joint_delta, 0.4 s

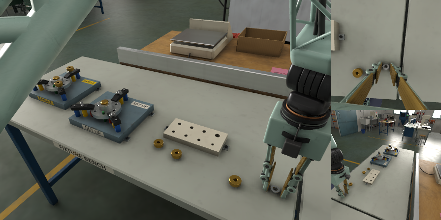R joints 19 47 103 0 31 -15, 771 -248 26, 0 0 -100, -6 -100 0, 33. Torso joints 159. Base. Camera 287 -204 579, 69 43 -58, 50 -86 -5

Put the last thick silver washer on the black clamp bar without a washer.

R499497500500502501481 B500500500
